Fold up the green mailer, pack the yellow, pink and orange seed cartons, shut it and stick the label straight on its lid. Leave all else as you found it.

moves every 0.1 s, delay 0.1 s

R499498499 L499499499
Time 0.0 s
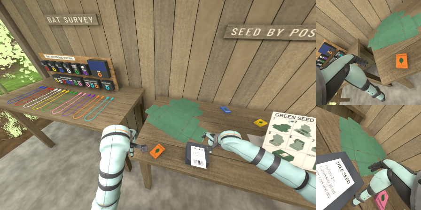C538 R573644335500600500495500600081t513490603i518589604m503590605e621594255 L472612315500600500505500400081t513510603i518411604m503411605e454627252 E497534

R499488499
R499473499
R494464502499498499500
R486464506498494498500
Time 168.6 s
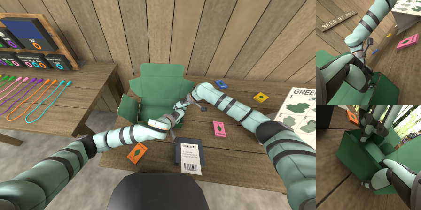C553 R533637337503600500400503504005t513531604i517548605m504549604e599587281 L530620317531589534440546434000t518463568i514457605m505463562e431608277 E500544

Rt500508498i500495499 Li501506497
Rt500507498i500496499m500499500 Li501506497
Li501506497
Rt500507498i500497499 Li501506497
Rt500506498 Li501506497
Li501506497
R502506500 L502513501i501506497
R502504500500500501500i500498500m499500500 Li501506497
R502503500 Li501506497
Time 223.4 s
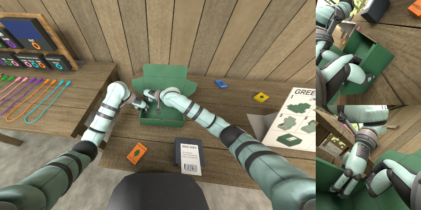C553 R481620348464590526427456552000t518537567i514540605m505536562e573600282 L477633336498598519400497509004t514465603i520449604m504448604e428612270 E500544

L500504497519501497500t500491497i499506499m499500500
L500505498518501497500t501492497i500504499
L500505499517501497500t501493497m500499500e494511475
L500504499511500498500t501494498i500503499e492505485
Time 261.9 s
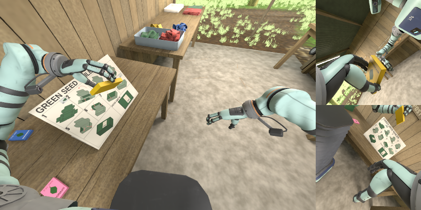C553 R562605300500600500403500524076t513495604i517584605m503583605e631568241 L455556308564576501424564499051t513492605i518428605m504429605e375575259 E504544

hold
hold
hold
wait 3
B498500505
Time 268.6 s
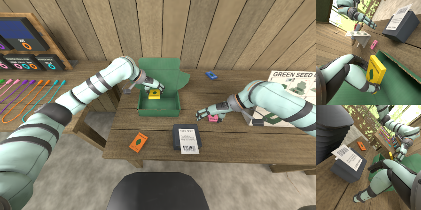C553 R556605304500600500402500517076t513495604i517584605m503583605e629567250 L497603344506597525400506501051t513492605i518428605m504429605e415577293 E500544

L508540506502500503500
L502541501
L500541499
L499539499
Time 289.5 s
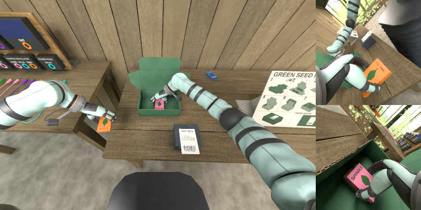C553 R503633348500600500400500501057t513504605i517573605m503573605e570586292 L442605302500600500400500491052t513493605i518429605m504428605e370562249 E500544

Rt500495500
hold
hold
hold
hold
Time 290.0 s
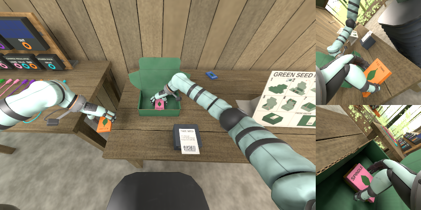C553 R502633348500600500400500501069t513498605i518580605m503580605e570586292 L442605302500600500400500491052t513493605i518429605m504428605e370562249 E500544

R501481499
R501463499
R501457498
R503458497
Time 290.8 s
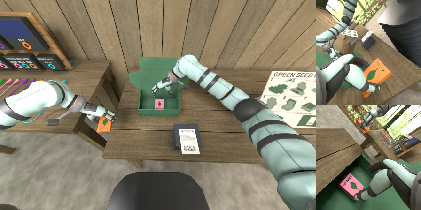C553 R508607344500600501400500502070t513498605i518580605m503580605e579576295 L442605302500600500400500491052t513493605i518429605m504428605e370562249 E500544

R539495468499503500500 L520499512
R540498468499503500500 L535499525501501500500
R539499468499503500500 L542499531501502500500
R539499468499503500500 L543499532500502500500
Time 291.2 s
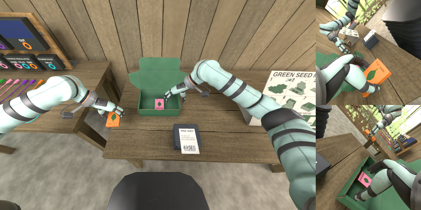C553 R524605330500600501400500507070t513498605i518580605m503580605e599576286 L452605310500600500400500493052t512493604i518429605m504428605e375567259 E500544

R539499468499503500500 L543499531500502500500
R539498467499503500500e535497463 L543498531501502500500
R539499466499503500500 L543498531502502500500
R539499467499503500500 L543499530501502499500
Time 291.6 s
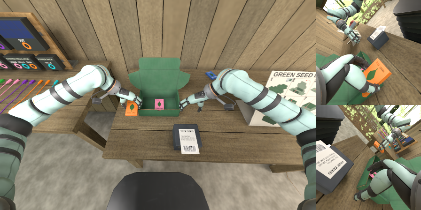C553 R541605316500600501401500512070t513498605i518580605m503580605e616575270 L471606324499600499400499496052t512493604i518429605m504428605e390573278 E500544

R539499468499503500500 L542499531
R535499470499503500500 L542500531501501500500
R521499481 L542502531502502500500t501492500i499505500
R507499493 L539506530501502499500
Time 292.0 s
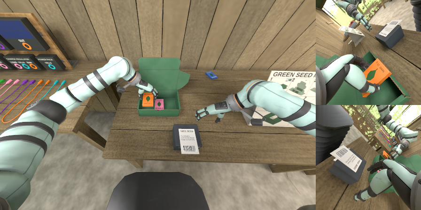C553 R556605303500600500401500517070t513498605i518580605m503580605e629567251 L490606339499600499400499499052t512493604i518429605m504428605e410574292 E500544

L529518523501501499500
L519530515
L508538507
L501539500501500500500
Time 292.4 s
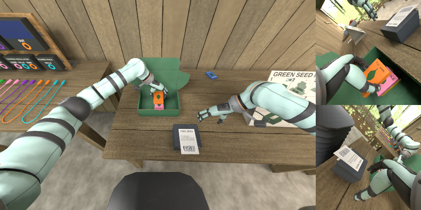C553 R557605303500600500401500517070t513498605i518580605m503580605e630566248 L501617348500600499400500501052t513493604i517429605m503428605e428575297 E500544

L499528498
L499515499
L499509499
L499507499
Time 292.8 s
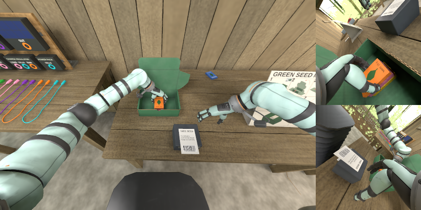C553 R557605303500600500401500517070t513498605i518580605m503580605e630566248 L502629348500600500400500501052t513493604i517429605m503428605e432582295 E500544

L499504499
hold
hold
hold
hold
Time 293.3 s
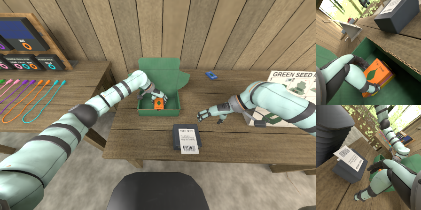C553 R557605303500600500401500517070t513498605i518580605m503580605e630566249 L502630348500600500400500501052t513493604i517429605m503428605e433583295 E500544

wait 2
R498498500
hold
R499498499
hold
Lt501494500i500504500m500502500
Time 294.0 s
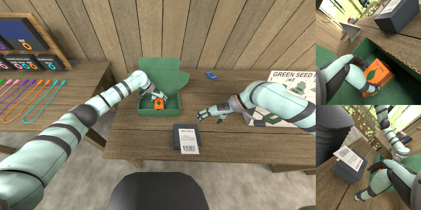C553 R557605303500600500401500517070t513498605i518580605m503580605e630566249 L502630348500600500400500501052t513493604i517429605m503428605e433583295 E500544

Lt500498500i500501500m500501500
Lt500501500i500499500m500499500
Lt500501500i500498500m500498500
Lt500502500i500498500m500498500
Lt500502500i500498500m500497500
Lt500506500i500495500m500495500
Lt500507500i500494500m500494500
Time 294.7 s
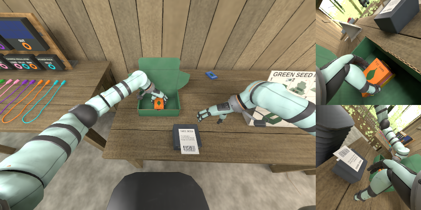C553 R557605303500600500401500517070t513498605i518580605m503580605e630566249 L502630348500600500400500501057t513495604i517426605m503425605e433583294 E500544

hold
Lt500503500i501498500
hold
hold
R485487510502510502500t500502500i500498500m500497500 L499479499t500497500i500502500m500503500
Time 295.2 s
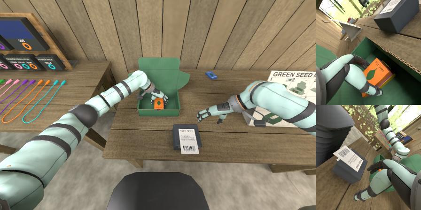C553 R557605303500600500401500517070t513498605i518580605m503580605e630566249 L502630348500600500400500501069t513502604i518421606m503420605e433583295 E500544

R470476522504519505500t500508500i500492500m500492500 L499460499t500491500i500507500m500508500
R464472526505522506500t500511500i500488500m500488500 L496455498t500488500i500511500m500512500
R464472525504522506500t500511500i500489500m500488500 L491457497500500499500t500488500i500511500m500512500
R464472525504522506500t500510500i500489500m500488500e481505534 L477465494500498496500t500489500i500511500m500512500
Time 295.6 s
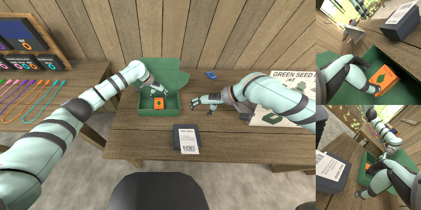C553 R543594314493600506412491546050t513508605i517570605m503570605e625566260 L500612348500600500400500501048t513491605i518430606m503431605e427575297 E500544

R464472525505522506500t500510500i500489500m500489500e476505536 L462475491500497492500t500489500i500511500m500512500
R464472525505522505500t500510500i500495500m500495500e473501538 L452486489500496491500t500490500i500512500m500513500
R464472526505523505500t500503500i500495500m500496500e469498539 L448496488500496491500t500490500i500512500m500511500
R464473526505523506500t500503500m500498500e464497539 L454512490500497492500t500491500i500506500m500506500
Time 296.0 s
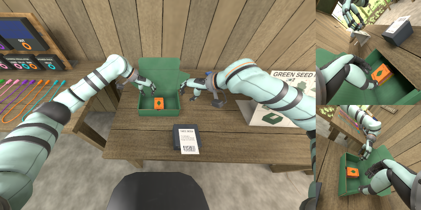C553 R529584324489598514430483569031t513517605i517561606m503561605e617567272 L484605344511599501401511495026t513481605i518442606m503443606e412576292 E500544

R466472528505522506500t500503499i500496499m500497499 L466523493499497495500t500497500i500505500m500503500
R469474532504518504500t501514496i500490497m500494498 L482518496499498498500t500496500
R471476535502514502500t500502500i501500500m500499500 L494506498t500498499i500504499m500502499
R474477537501512501500i500502501m500501501 Lt501490497i500507497m500504498
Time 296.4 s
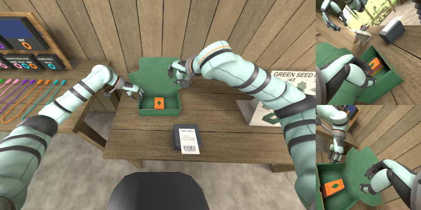C553 R515573338488597522454475585019t513524603i517554604m503556604e601563288 L473612342517598501402517492014t513475605i518448606m503448606e402582283 E500544

R475478538502512500500 Lt500498500i500500499m500500499
R475478539502511500500 Li500498501
R475478539501511500500 L500498499m500498501
R476478539501511500500 Li500498501
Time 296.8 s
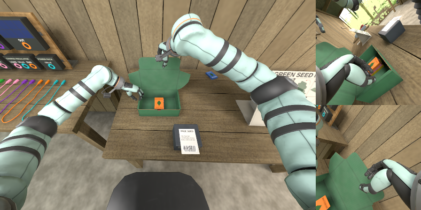C553 R502563358493597524472475593025t513521605i517558606m503558606e577553300 L472612342517599501402517492011t513472604i518449605m503449605e401582282 E500544

R478480536501510500500 Lt500501500
R487487522501506500500
hold
hold
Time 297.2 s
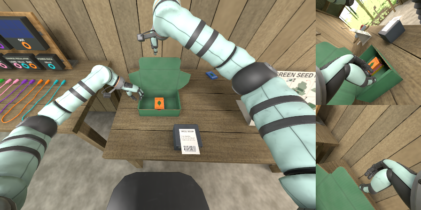C553 R496558369495597524480475595025t513521605i517558606m503558606e565548302 L472612342517599501402517492012t513473604i518448606m503448605e402582282 E500544

hold
R501498499
hold
L501499499
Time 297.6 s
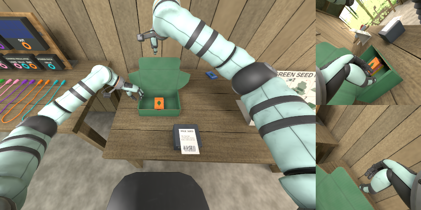C553 R496558369495597525480475595025t513521605i517558606m503558606e565548303 L472612342517599501402517492012t513473604i518448606m503448605e401582282 E500544

hold
hold
R501506498t500504500i500496500m500496500 L502507499t500497500i500503500m500503500
R501513498t500506500i500494500m500494500 L501515498t500495500i500506500m500505500
R501516499 L501513498m500505500
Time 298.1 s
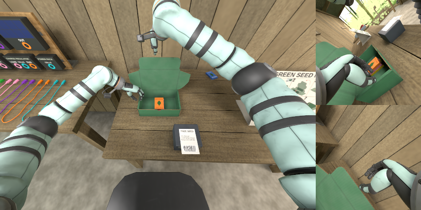C553 R496559369495597525480475595024t513521605i517558606m503558606e565549303 L473614342517599501402517492011t513473604i518449606m503449605e402583282 E500544

R501516499t500505500i500494500m500494500 L501508499t500495500i500506500m500505500
R501516498t500505500i500494500m500494500 L501506499t500496500i500506500m500505500
R501514498t500505500i500494500m500494500 L501506499t500496500m500505500
R501507498t500505500i500494500m500494500 Li500503499m500501500
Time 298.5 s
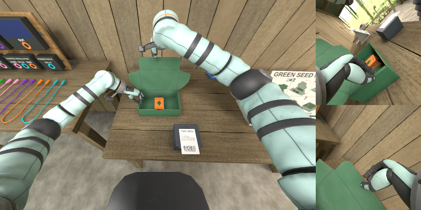C553 R496568369495597525481475595009t513528605i517549606m503550606e567554302 L473619342517598501402517492000t513467604i518456606m503455606e403586281 E500544

R501502500t500505500i500493500m500494500 L500504499500500500500t501494498i499505498m500502499
R501500501t500505500m500495500 Lt501491497i499506498m500505498
Rt500508497i500493497m500497498 Lt501490497i499506498
Rt502523489i499484492m501494495 Lt502489497i499506498
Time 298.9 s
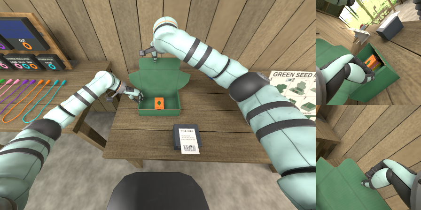C553 R496569369495597525480474595000t513532605i518546606m503544606e566555303 L473619342518598502402518492000t512466604i518459605m503455606e403586282 E500544

Rt505535478i498475485m501489492 Lt502488496i499508497m501506498
R501499498501500500500t505537475i498473483m501488492
R501499491505500501500i500472483m501487493 Lt502487494i499509496m501506497
R501500483509500502500t504535477 Lt502485494i499510496m501507497
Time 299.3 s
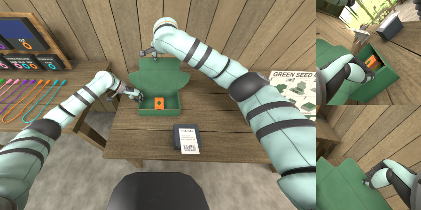C553 R496570369495597526481474595000t514535604i516545605m504543604e567555303 L473619342518598502402518492000t512465605i517459605m503456606e403586282 E500544

R500501479511500502500 Li500511495
R500502479512500502500t504534477 Lt503483493m500507497
R501504481513500503500 L500504499t503482493i502512495
R501505484515500504500 Lt503481492i502513495
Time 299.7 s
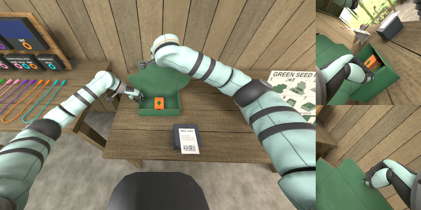C553 R496570360492590544482456588000t514535604i517545606m502543605e574563300 L473619342518598502402518492000t511466604i514459605m503456605e403586282 E500544

R501507485516500503500 Lt504480491i502513494m501508496
R501508485516500503500 Lt505479491i501514494
R500511488516500503500e509519492 Lt505478490
R500514491516500504500e508518492 Lt505477489i499514493m501509496
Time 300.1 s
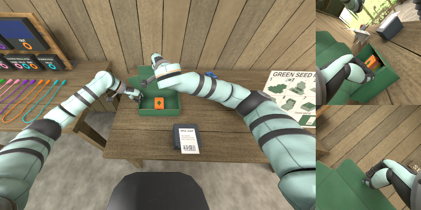C553 R496572355488578562484437576000t514536603i517545606m502543605e578570298 L473619342518598502402518492000t511465604i517461604m503456605e403586282 E500544

R501516491516500504500 Lt505476489
R501519493515500503500 Lt505475488i498514493m501509495
R500521498514500502500 Lt505474487i498515492m500510495
R500524501514500502500
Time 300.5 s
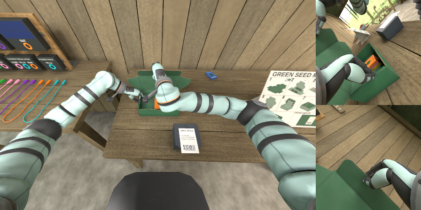C553 R496575350484558580489419557000t514537603i518546606m502544605e580578295 L473619343518598502402518492000t511465604i518461604m504456605e403587283 E500544

R500524502514500503500 Lt505473486i498516491
R500522502513500503500t505534477i498472483e498513493 Lt507472485i498516491
R500520504511500502500e497509495 Lt507471484i498517490m502511494
R500518507510500502500t506537475i498475485m503486492e495509496 Lt508470483
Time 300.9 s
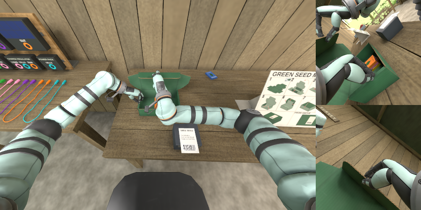C553 R496583350482538591493407537000t514535604i517544605m502545605e580585291 L473619343518598502402518492000t509465604i517462604m502456605e403587283 E500544

R500519508510500502500e494510497 Lt508469483i498518490
R500519509509500502500e492510497 Lt508468482i498518489m502512494
R500519512507499502500e491508497 Lt508467481i498519489
R500519515506499502500e489507498
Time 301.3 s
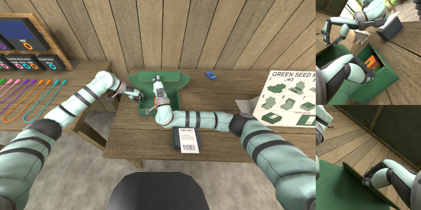C553 R496587352481519596496402519000t514534604i518544605m502547606e577589290 L473619343518598502402518492000t509465604i517462604m503456605e403587283 E500544

R500521518507500502500t505536475i497473483e485508499 Lt507466479i497520487m500513493
R500522519507500502500
R500516513503499501500 Lt508464477i497521486
hold
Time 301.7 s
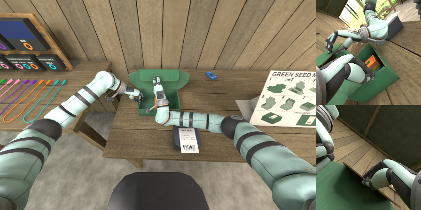C553 R496593359481500598499400500002t513535604i518547606m502552607e570593290 L473619343518598502402518492000t509465604i517462604m503457605e403587283 E500544

R500508504 Lt509463475i497522485m501514492
hold
R500508503t504529484i497477489m502483493 Lt509462475
R500506500494500500500t501511496i499492497m501494498 Lt507473485i498513492m500507495
R500503497493500499500t500499500i500501500m500501500 L499501501t504496497i500494500m499493500
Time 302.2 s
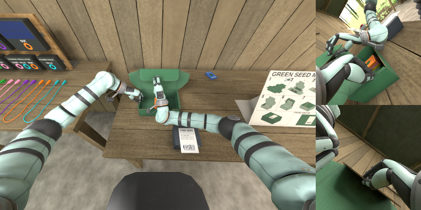C553 R496593359480499598500400499002t513535604i518547606m502552607e570593290 L473619343518598502402518492000t510465604i518462604m504457605e403587283 E500544

R500499495494499499500t500499500m500501500 L499490501t503515501i501480502m499484501
R500495495495499499500t500498499i500500499m500501499 L500475501t503520501i500479501m500486500
R500493494496500499500i500500499m500501499 L499466499t502518502m500487501
R500493492497500499500t500494500i500504499m500504499 L497466498500499500500m500494500
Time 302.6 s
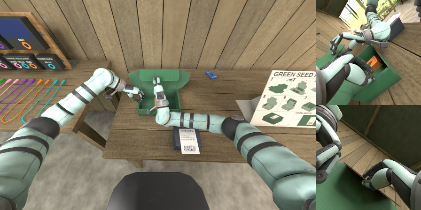C553 R496592355480507598498400506008t512532604i519551607m502554607e574592287 L473613342517598501402517492021t513477605i518444606m503443605e401581282 E500544

R501496494t500489501i499510498m501508499 L495473499498493497500
R501498497t500487501i499512498m501508499 L493481500496486494500
R500499489i499510498 L493488501494479491500
R501498479i499506498m501502499 L493491501493474489500
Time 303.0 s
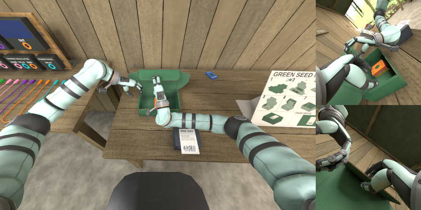C553 R496591353480509598498400508028t512522604i518562605m503563606e576592287 L470602342523597501406523476031t513482605i518439605m503439605e395579280 E500544

R503497474i499501499e507505494 L493492499492473489500
R507497474499500502500i500497501e509504493 L493492499492473489500
R516497482491501508500i500496502m501498499 L493494500493473489500
R525496491483503514500 L493494500493473489500
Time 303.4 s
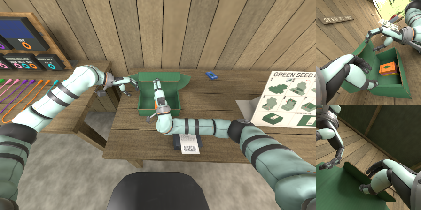C553 R498591343480510597499400510033t512518604i517565604m503564605e579594285 L468599343537593501425531441031t513482605i518439605m503439605e389580273 E500544

R532496498479503517500i500497500m500497500 L492494500493473489500
R535497501477503519500e522507484 L492494500493472489500e493508486
R537498502477503519500e521505485 L492494500492472489500e498514488
R537497503477504518500e520504484 L492494500492473489500e503517490
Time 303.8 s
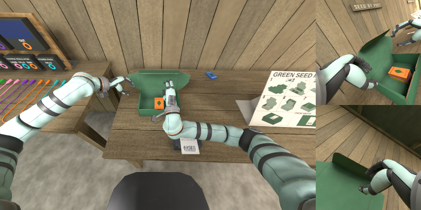C553 R511590341478534591524411539030t512518604i517561605m504561605e588598277 L464597344550586510462532413031t513482605i518439605m503439605e384581266 E500544

R538497504477504518500e519502484 L493494500493472489500
R538498504477504519500e519500485 L493495501493472489500
R537498504477504519500e518498487 L494495501492472489500
R537498504477503518500e518495489 L494496502492472489500
